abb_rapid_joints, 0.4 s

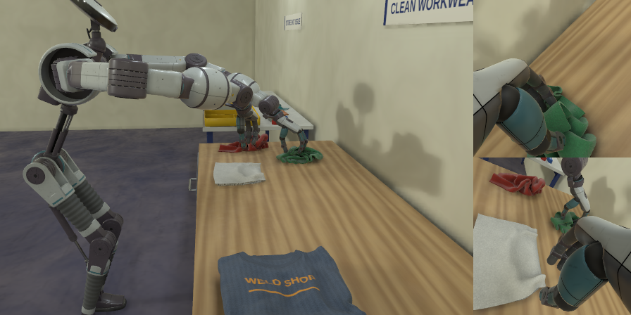R joints 120 57 -105 99 108 -43 -25, 744 -216 991, 1 3 -100, 52 85 3, 43, tips 21 27 153, 30 90 155, 6 90 154. L joints 114 20 -121 55 93 -26 22, 1006 103 864, 6 -2 -100, -94 34 -6, 50, tips 21 -23 153, 30 -93 154, 6 -93 155. Torso joints 468. Base. Camera 587 -1849 1417, 7 96 -29, 100 -7 0
T_ROB_R: MoveAbsJ [120.2,57.2,-105.3,99.4,107.8,-42.9,-25.3], vmax, fine, tool0;
T_ROB_R: g_MoveTo 42.6;
T_ROB_R: Set_thumb [21.2,26.7,153.4];
T_ROB_R: Set_index [30.1,89.7,154.9];
T_ROB_R: Set_middle [5.7,89.8,154.3];
T_ROB_L: MoveAbsJ [114.3,19.8,-120.8,54.7,92.9,-26.0,22.4], vmax, fine, tool0;
T_ROB_L: g_MoveTo 49.9;
T_ROB_L: Set_thumb [21.1,-23.0,153.3];
T_ROB_L: Set_index [29.8,-93.2,154.4];
T_ROB_L: Set_middle [6.0,-93.5,154.6];
Set_torso [467.6];
Set_base [0.0,0.0,0.0];

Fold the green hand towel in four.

T_ROB_R: g_MoveTo 42.8;
T_ROB_R: Set_thumb [21.1,26.9,153.4];
T_ROB_R: Set_middle [6.4,90.1,154.2];
T_ROB_L: MoveAbsJ [114.3,19.8,-120.8,54.7,92.8,-26.0,22.5], vmax, fine, tool0;
T_ROB_L: g_MoveTo 38.2;
T_ROB_L: Set_thumb [21.1,-29.0,153.3];
T_ROB_L: Set_index [29.8,-88.2,154.4];
T_ROB_L: Set_middle [6.0,-88.4,154.6];
